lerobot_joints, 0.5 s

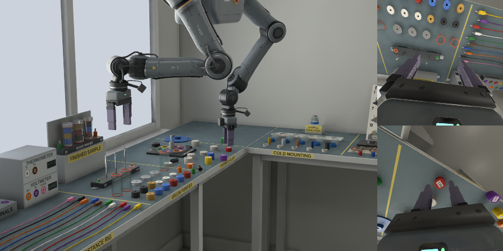R joints -44 45 -21 97 -17 -37 17, 56 -362 45, 0 0 -100, -65 76 0, 42. L joints -34 -8 16 130 29 -95 -46, 200 350 247, 0 0 -100, 0 100 0, 94. Torso joints 708. Base. Camera -930 2206 662, 41 -89 -19, -91 -42 -1
{"right_j1.pos": -43.7, "right_j2.pos": 44.8, "right_j3.pos": -21.3, "right_j4.pos": 96.6, "right_j5.pos": -16.5, "right_j6.pos": -37.2, "right_j7.pos": 17.2, "right_grip.pos": 45, "left_j1.pos": -34.4, "left_j2.pos": -7.8, "left_j3.pos": 15.7, "left_j4.pos": 129.8, "left_j5.pos": 29.0, "left_j6.pos": -95.4, "left_j7.pos": -46.2, "left_grip.pos": 100, "t1.pos": 708.1, "forward.pos": 0.0, "left.pos": 0.0, "turn_left.pos": 0.0}

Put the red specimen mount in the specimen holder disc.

{"right_j1.pos": -42.3, "right_j2.pos": 43.6, "right_j3.pos": -22.3, "right_j4.pos": 94.2, "right_j5.pos": -15.9, "right_j6.pos": -36.5, "right_j7.pos": 16.0, "right_grip.pos": 45, "left_j1.pos": -34.4, "left_j2.pos": -7.8, "left_j3.pos": 15.8, "left_j4.pos": 129.8, "left_j5.pos": 29.0, "left_j6.pos": -95.4, "left_j7.pos": -46.2, "left_grip.pos": 100, "t1.pos": 708.1, "forward.pos": -0.2, "left.pos": -0.1, "turn_left.pos": 0.0}
